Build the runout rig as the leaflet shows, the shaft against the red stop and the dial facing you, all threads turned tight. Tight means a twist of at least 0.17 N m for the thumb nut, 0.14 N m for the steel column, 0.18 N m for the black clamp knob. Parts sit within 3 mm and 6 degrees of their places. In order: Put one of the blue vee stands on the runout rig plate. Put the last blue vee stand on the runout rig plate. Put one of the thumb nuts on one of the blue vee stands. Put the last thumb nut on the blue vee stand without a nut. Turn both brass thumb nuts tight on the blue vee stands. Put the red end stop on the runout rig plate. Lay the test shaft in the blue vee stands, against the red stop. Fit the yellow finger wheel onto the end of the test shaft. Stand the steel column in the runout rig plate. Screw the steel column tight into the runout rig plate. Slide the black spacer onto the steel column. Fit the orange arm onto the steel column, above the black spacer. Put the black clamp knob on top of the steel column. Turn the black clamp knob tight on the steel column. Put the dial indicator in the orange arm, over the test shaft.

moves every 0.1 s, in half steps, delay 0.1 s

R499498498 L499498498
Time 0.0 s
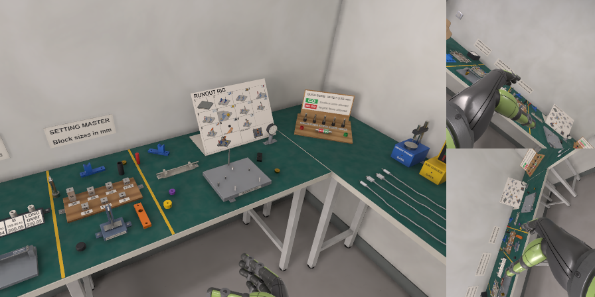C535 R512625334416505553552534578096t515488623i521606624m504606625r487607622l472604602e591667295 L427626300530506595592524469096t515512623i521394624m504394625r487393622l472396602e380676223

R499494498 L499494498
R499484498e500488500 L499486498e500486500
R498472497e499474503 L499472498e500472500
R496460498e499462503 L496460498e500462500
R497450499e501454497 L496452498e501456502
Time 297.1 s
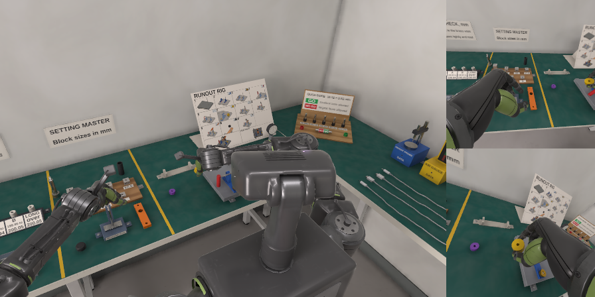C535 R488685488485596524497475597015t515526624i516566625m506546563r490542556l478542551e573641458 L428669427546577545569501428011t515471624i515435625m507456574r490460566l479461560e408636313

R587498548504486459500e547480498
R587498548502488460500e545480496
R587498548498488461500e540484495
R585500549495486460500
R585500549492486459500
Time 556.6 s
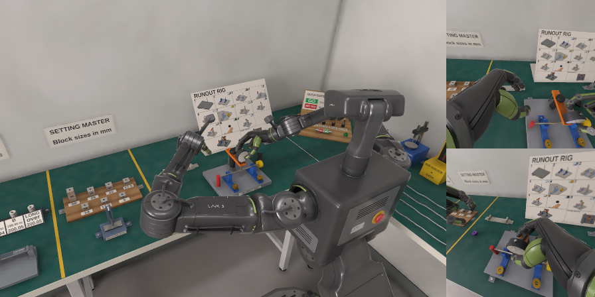C535 R529682511443576468453502588041t515519624i524575626m507574625r490542563l478540557e639638530 L488669497546576546570501429043t515482624i524425625m506424625r490460566l479461559e471637381

hold
Rr500499501l501500501
R504496499r500499501
R508482502
R512466504r500500501
R517450508
R525440512
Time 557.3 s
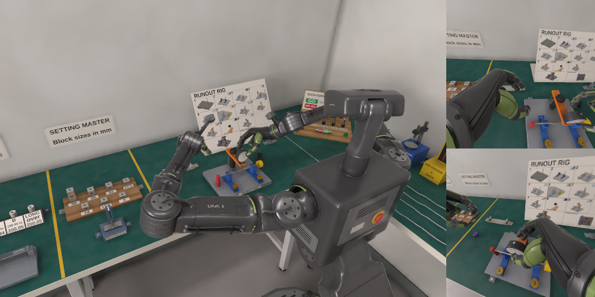C535 R530678511443576468453502588041t515519624i524575626m507574625r490540566l479539559e641636530 L488669497546576546570501429043t515482624i524425625m506424625r490460566l479461559e471637381

R536442522500502500500
R549454530500504500500e554476491
R562474543501508502500e571492491
R573492552501510502500e580510490
R578502556502510499500e582516486
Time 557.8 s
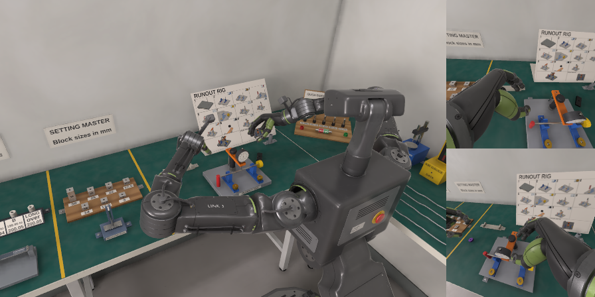C535 R543666520441575471457501590041t515519624i524575626m507574625r490540566l479539559e655630527 L488669496546576546570501429043t515482624i524425625m506424625r490460566l479461559e471637381

R579504558502510499500e579516481
R578504556502510499500e577518478
R577502555503510501500e576520474
R579502553503510501500e571520470
R578502556502510499500
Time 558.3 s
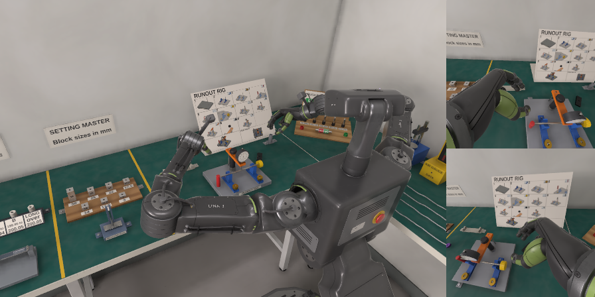C535 R564668536439576478466500594041t515519624i524575626m507574625r490540566l479539559e677635522 L488669497546576546570501429043t515482624i524425625m506424625r490460566l479461559e471637381

R578500556500510500500
R575502556500508500500
R566502549502508499500
R555502540502508499500
R540500528502506499500
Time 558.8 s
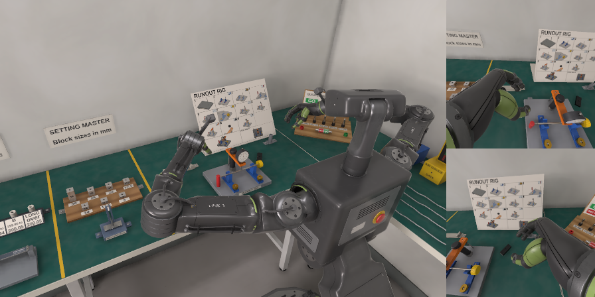C535 R584669551437576484474499597041t515519624i524575626m507574625r490540566l479539559e693642513 L488669497546576546570501429043t515482624i524425625m506424625r490460566l479461559e471637381

R528498517
R516498509500502500500
R507498503
hold
R502498499
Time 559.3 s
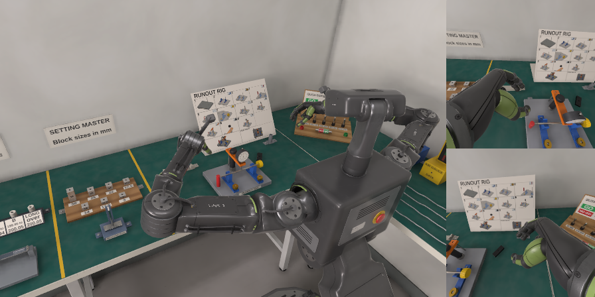C535 R590669555437576485476499597041t515519624i524575626m507574625r490540566l479539559e697643510 L488669497546576546570501429043t515482624i524425625m506424625r490460566l479461559e471637381

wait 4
R499498496
hold
hold
hold
Lt504498501i500496501
Lt528485499i501479499m500487503r500501505l500501501
Lt549463487i502458492m500461501r498491535l499500516
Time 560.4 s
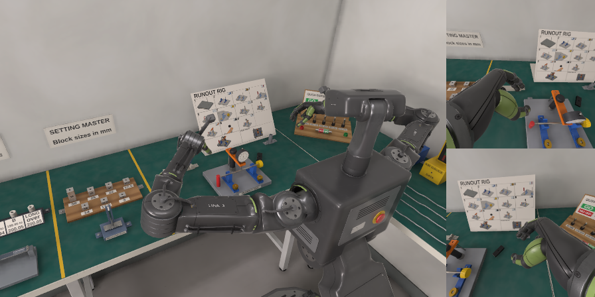C535 R590669555437576485476499597041t515519624i524575626m507574625r490540566l479539559e697643510 L488669497546576546570501429043t516482624i524424625m506424625r490460566l479461559e471637381

Lt549443469i503442476m499441490r493449554l492480540
Lt523434456i502453474m498440476r492404532l483437538
Lt495446460i501474481m498461477r494404498l480422513
Lt486468476i500492492r498441477l484438489
Lt493489491i498501501m499496496l494473485
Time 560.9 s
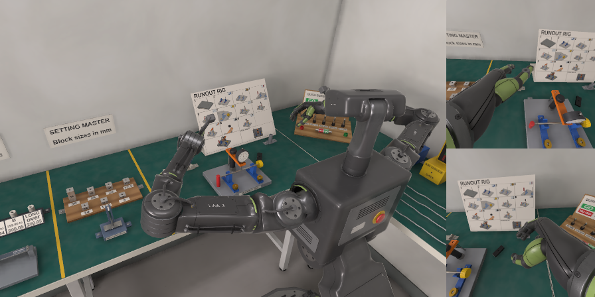C535 R590669555437576485476499597041t515519624i524575626m507574625r490540566l479539559e697643510 L488669497546576546570501429039t569410584i527359600m505354609r482375614l463408604e471637381

Lt498506505i493523519m499521515r500504503l498494495
Lt493521513i490554528m499568519r503548521l503520511
Lt481535513i493579521m501599488r506591502l513561509
Lt469544502i497570508m502583459r507591464l518574483
Lt471537495m502542455r505555451l515557459
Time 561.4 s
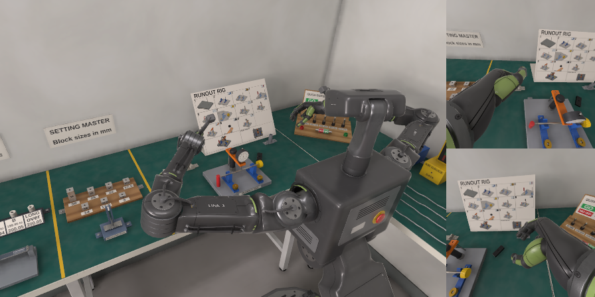C535 R590669555437576485476499597041t515519624i524575626m507574625r490540566l479539559e697643510 L488669497546576546570501429003t556411586i518393624m503393625r484384617l459392597e471637381

Lt479525493i501517497m501510477r502516466
Lt491511497i500505499
Lt497503498i500504499m500500495r500501494l501500494
L506516494500502500500t499501498r500500495
L514550486502504499500
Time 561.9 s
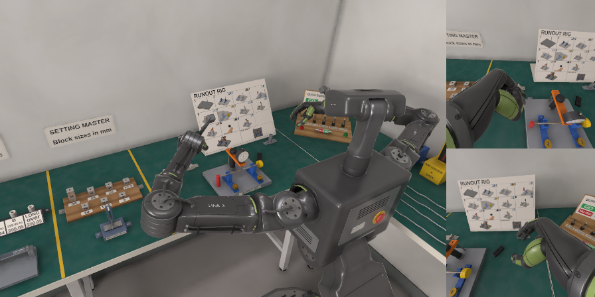C535 R590669555437576485476499597041t515519624i524575626m507574625r490540566l479539559e697643510 L488669497546576546570501429000t523455583i517450625m506457578r490460570l477462561e471637381

L520574480502506499500t499501498
L519578478502506499500t499501499
L520578480502508499500t499500499
L522578478502508499500
L521568484501506497500
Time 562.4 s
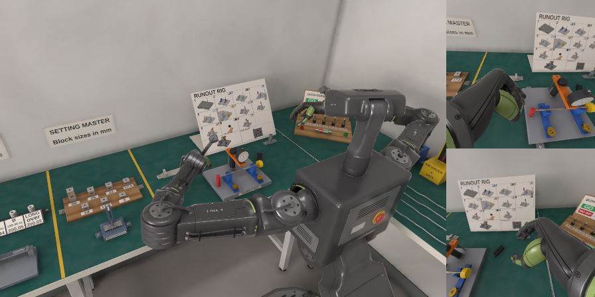C535 R590669555437576485476499597041t515519624i524575626m507574625r490540566l479539559e697643510 L492685493548575545567501426000t522456581i517452625m506457575r490460567l478461560e471644378

L519554489t499500500
L517536496500502500500
L516520502
L513508506
L511502505
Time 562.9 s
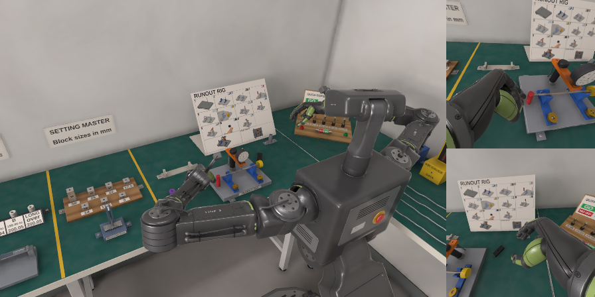C535 R590669555437576485476499597041t515519624i524575626m507574625r490540566l479539559e697643510 L498701490551575543564501423000t521456580i517452625m506457575r490460567l478461560e470648379

L507500503
L506498501
L504496499
hold
hold
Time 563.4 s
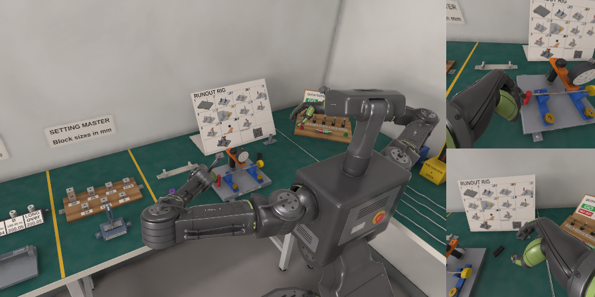C535 R590669555437576485476499597041t515519624i524575626m507574625r490540566l479539559e697643510 L500702491551575543564501423000t521456580i517452625m506457575r490460567l478461560e470648381

L502498499
hold
hold
hold
hold
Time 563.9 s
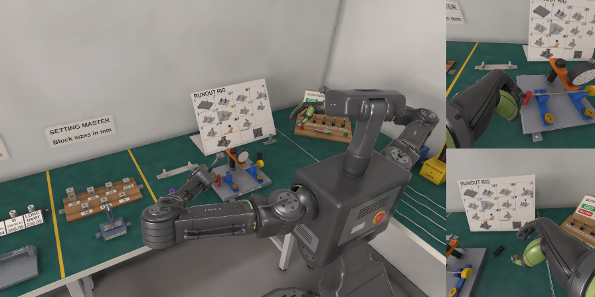C535 R590669555437576485476499597041t515519624i524575626m507574625r490540566l479539559e697643510 L500702492551575543564501423000t521456580i517452625m506457575r490460567l478461560e470648381

L503498501
hold
hold
hold
L499498496
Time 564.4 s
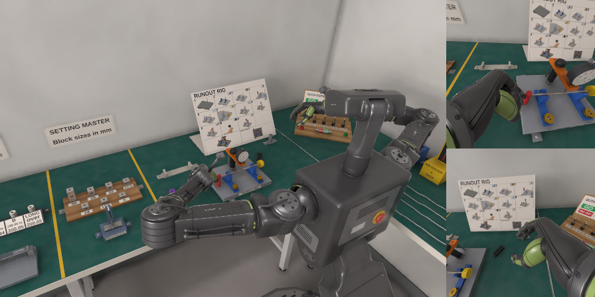C535 R590669555437576485476499597041t515519624i524575626m507574625r490540566l479539559e697643510 L500702492551575543564501423000t521456580i517452625m506457575r490460567l478461560e470648382

L493496493
L487490492
L486484490
L489486491
L494490494
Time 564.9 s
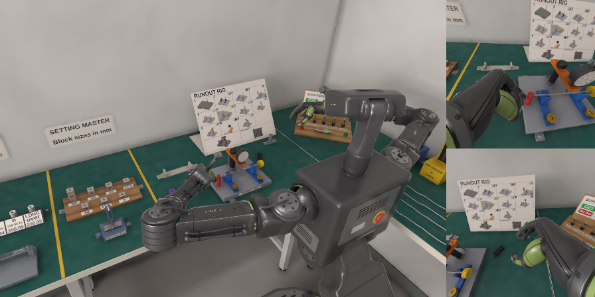C535 R590669555437576485476499597041t515519624i524575626m507574625r490540566l479539559e697643510 L498700490551575543564501423000t521456580i517452625m506457575r490460567l478461560e470648379

L496492498
L499496498
hold
R499498498
hold
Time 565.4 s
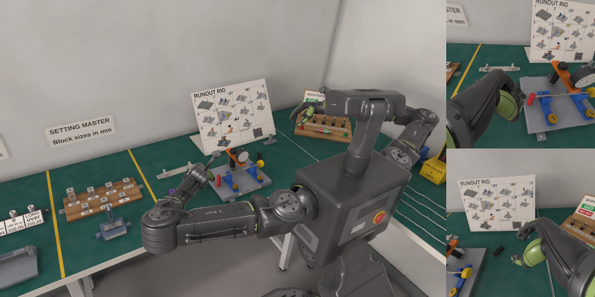C535 R590669555437576485476499597041t515519624i524575626m507574625r490540566l479539559e697643510 L497699490551575543564501423000t521456580i517452625m506457575r490460567l478461560e471648378

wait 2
Rt515506501i500510500m500505501r500500501
Rt541527493i502533495m500521503r500500517l500498505
Rt552548477i502554483m499555495r496526548l497506528
Rt537563460i502553476m498568480r491578547l488539544
Rt499565454i501536476m498554475r493598517l478576526
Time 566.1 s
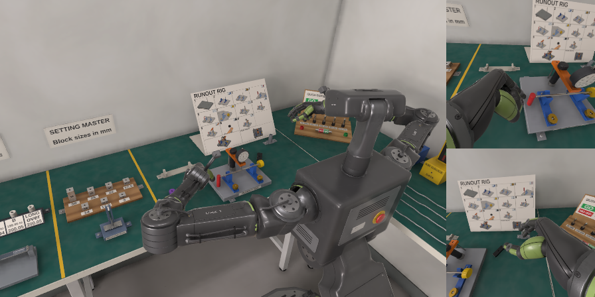C535 R589669555437576485476499597046t554540619i526606622m507598629r490540586l481538567e696643510 L497699490551575543564501423000t521456580i517452625m506457575r490460567l478461560e471648378

Rt487543469r496577488l482576500
Rt489519485i500504496m499505496l493539491
Rt496500501i496488511m499491508r500510492l499511492
Rt498486510i491458527m499451522r501481512l500494504
Rt490472513i491429527m500409502r504429513l507464511
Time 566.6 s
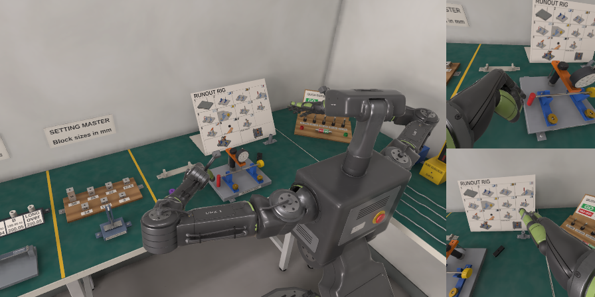C535 R589669555437576485476499597026t559602575i526639602m504648608r482640602l458614594e696643510 L497699490551575543564501423000t521456580i517452625m506457575r490460567l478461560e471648378

Rt478459508i495421513m502409468r507404480l516430493
Rt470456497i499448501m503442451r507424454l517432465
Rt476467495i500478497m502481465r504468452l507460457
Rt486483495i500495499l504490474
Rt493493498i500497499m500499494r500500492l504500493
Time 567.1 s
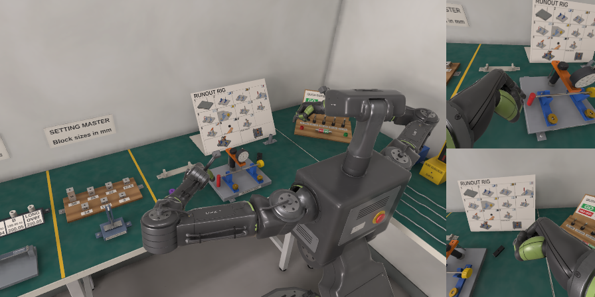C535 R589669555437576485476499597000t529552584i517553626m506544580r490540575l474538570e696643510 L497699490551575543564501423000t521456580i517452625m506457575r490460567l478461560e471648378

R499500496t496497497i500496499r500500497l502501496
R481518479501498502500i500496499
R461538459501496502500i500497499e483496514
R452548453i500498499
R452546453498496501500
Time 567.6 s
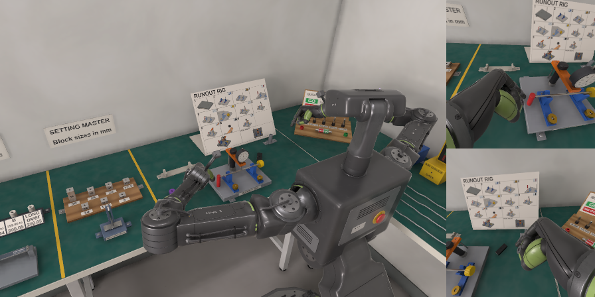C535 R585673551437576485475499597000t521545580i517549625m506543575r490540566l478539560e695643512 L497699490551575543564501423000t521456580i517452625m506457575r490460567l478461560e471648378

R452546450499496503500
R453546452499496503500
R453546452499496503500
R452548453501496502500
R453548454500496500500e451518530
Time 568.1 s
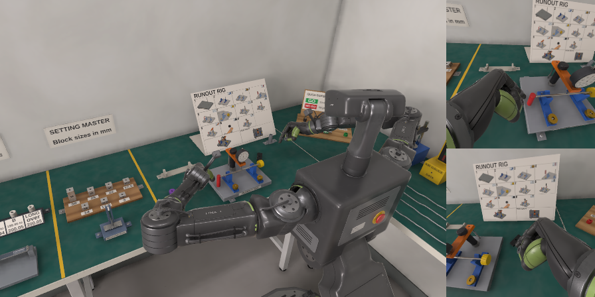C535 R571687538436575482471499596000t521545580i517548624m506543575r490540566l478539559e685646519 L497699490551575543564501423000t521456580i517452625m506457575r490460567l478461560e471648378

R456544455498496501500e448520527
R462538461e453522524
R468530471501498502500
R478520481
R485514488
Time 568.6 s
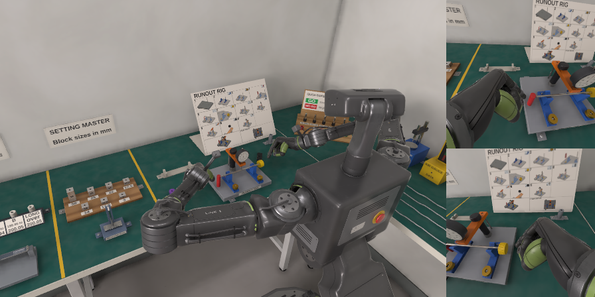C535 R559699527436575480468498595000t521545580i517548624m506543575r490540566l478539559e672652526 L496699490551575543564501423000t521456580i517452625m506457575r490460567l478461560e471648378

R486512490
R486512490
hold
R499500498
hold
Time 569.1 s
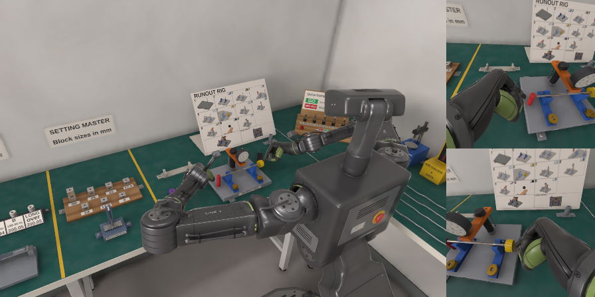C535 R555703525437575480468498595000t521545580i517548624m506543575r490540566l478539559e667655527 L496699490551575543564501423000t521456580i517452625m506457575r490460567l478461560e471648378

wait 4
R504498499
hold
R503498501
hold
hold
R499498496
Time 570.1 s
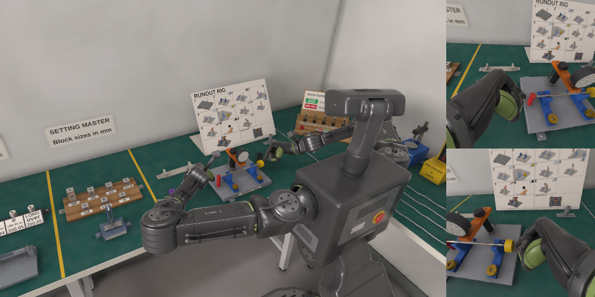C535 R555703525437575480468498595000t521545580i517548624m506543575r490540566l478539559e667655527 L496699490551575543564501423000t521456580i517452625m506457575r490460567l478461560e471648378

R498498494
R497498495
R498498497
R498498497
hold
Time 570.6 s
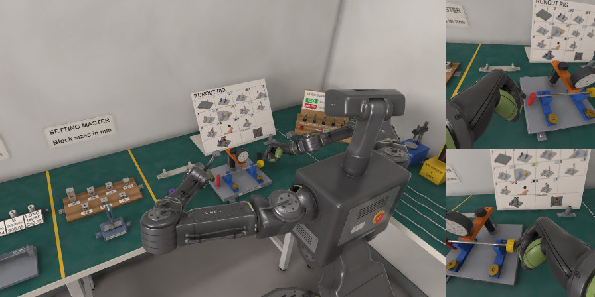C535 R554703524437575480468498595000t521545580i517548624m506543575r490540566l478539559e666656528 L496699490551575543564501423000t521456580i517452625m506457575r490460567l478461560e471648378

R501498497i499503501
Ri500500501
Ri499503501
Ri500498500
hold
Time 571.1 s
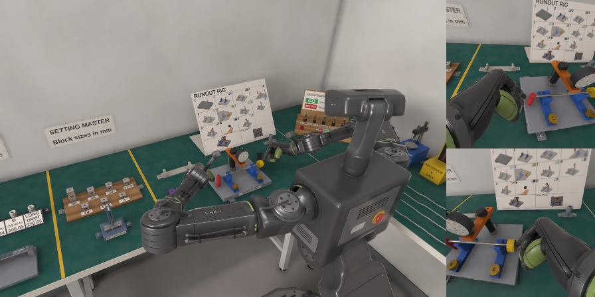C535 R554703524436575480468498595000t521545580i517549625m506543575r490540566l478539559e665656528 L496699490551575543564501423000t521456580i517452625m506457575r490460567l478461560e471648378

hold
Ri500499500
hold
hold
hold
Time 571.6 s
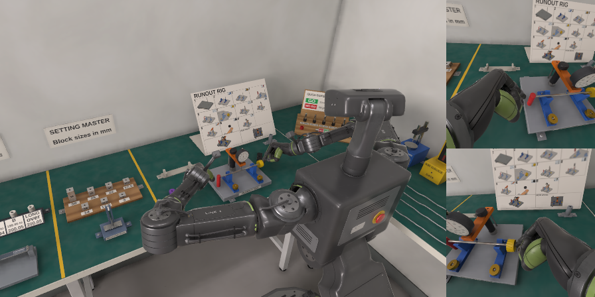C535 R554703524437575480468498595000t521545580i517547624m506543575r490540566l478539559e665656528 L496699490551575543564501423000t521456580i517452625m506457575r490460567l478461560e471648378

Ri500501500
hold
hold
R501498497
Ri500502501
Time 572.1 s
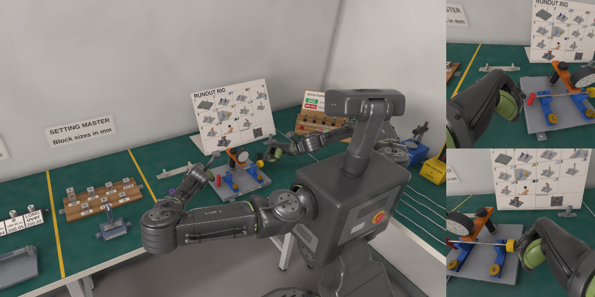C535 R554703524437575480468498595000t521544580i518546624m506543575r490540566l478539559e665656528 L496699490551575543564501423000t521456580i517452625m506457575r490460567l478461560e471648378

hold
hold
hold
hold
hold
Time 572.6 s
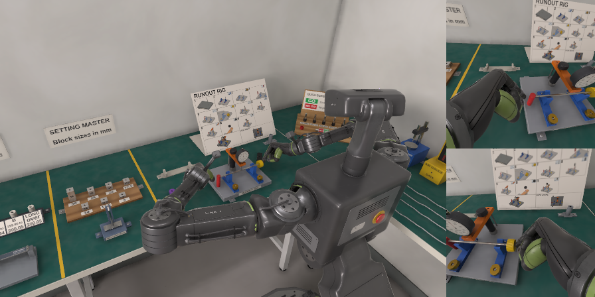C535 R554703524437575480468498595000t521544580i518548625m506543575r490540566l478539559e665656528 L496699490551575543564501423000t521456580i517452625m506457575r490460567l478461560e471648378

R507498503 L498488497
R512496507 L494478494
R519488511 L492466496
R529480519 L492458498
R543464532500502500500e548468485 L490446507500498500500
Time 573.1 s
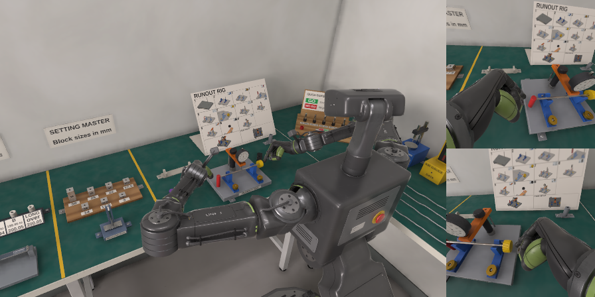C535 R556701526437575480468498595000t521544580i518548625m506543575r490540566l478539559e668655527 L495694489551575543564501423000t521456580i517452625m506457575r490460567l478461560e471647376

R552450542499504498500 L491438518498494501500
R555446547499504498500 L493434526498492504500
R556446549501504497500 L494436528498494504500
R558444548 L495442525498494501500
R557444546501504497500 L496452519498494501500
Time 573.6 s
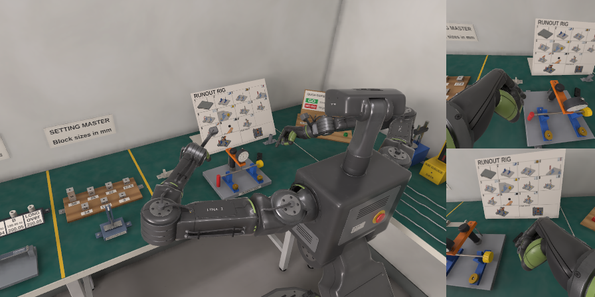C535 R571688538437576482471499596000t521544580i518548625m506543575r490540566l478539559e683647520 L492677495548576544568500426000t521456580i517452625m506457575r490460567l478461560e471642380

R555444547 L497464514e500476514
R553446544499504498500 L498474508500498500500
R548452540 L499484506500498500500
R539458534502502499500
R528468524502502499500 L502496499
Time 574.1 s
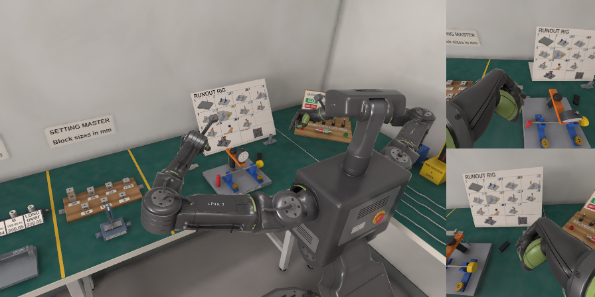C535 R584675549437576483474500597000t521544580i518548625m506543575r490540566l478539559e694644512 L491670498546576545570500428000t521456580i517452625m506457575r490460567l478461560e471637384

R519480514
R510488508 L501498497
R507492503
hold
R502498499
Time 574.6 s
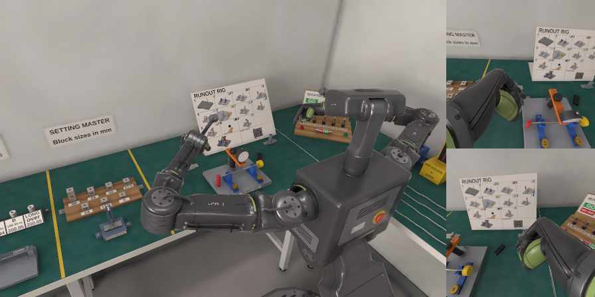C535 R589670554437576484475500597000t521544580i518548625m506543575r490540566l478539559e697643510 L491670498546576545570500428000t521456580i517452625m506457575r490460567l478461560e470637384

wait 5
R499498496
hold
hold
hold
Lt500500502i500497501
Lt499502518i499483504m500499511
Lt497519538i501463504m499486534
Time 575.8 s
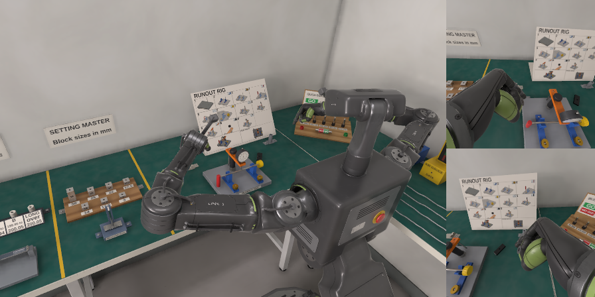C535 R589670553438576484475500597000t521544580i518548625m506543575r490540566l478539559e696643510 L491670498546576545570500428000t521456580i517452625m506457575r490460567l478461560e470637384

Lt495542541i504454501m499463547
Lt496552525i506462497m501442538l501500500
Lt498538508i506475496m501455518
Lt499520498i504486496m502473502
Lt499508498m501488499
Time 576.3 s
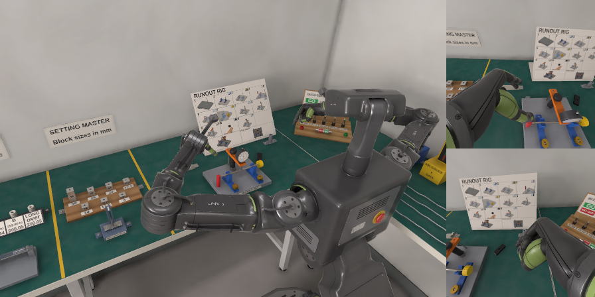C535 R589670553437576484475500597000t521544580i518548625m506543575r490540566l478539559e696643510 L491670498546576545570500428085t516504625i522403627m506406626r490460567l478461560e470637384

hold
Lm500496500
Lt500501500
hold
Rt500500501i499501500
Rt500500510i499512503m500500506
Rt498488534i500528505m499505525
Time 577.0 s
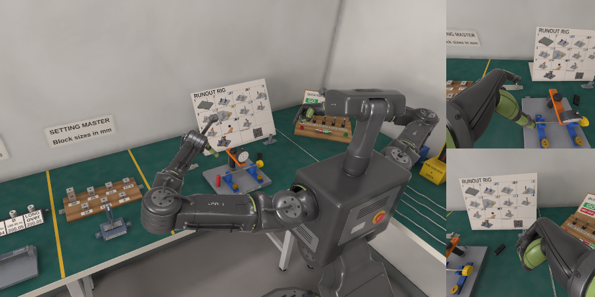C535 R589670553437576484475500597000t521544581i517547624m506543575r490540566l478539559e696643510 L491670498546576545570500428096t515512623i524399626m506394625r490460567l479461560e470637384

Rt495461543i501544503m499530545
Rt495449533i504544499m500552543
Rt496456512i505529497m499553525l501500500
Rt498475499i506518496m502535506
Rt499490497m501518500
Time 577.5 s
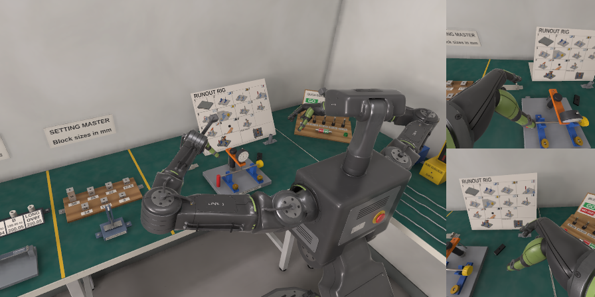C535 R589670553437576484475500597087t515494625i521598627m505594626r490540566l478539559e696643510 L491670498546576545570500428096t515512623i524399626m506394625r490460567l479461560e470637384

hold
hold
hold
Ri500501500
hold
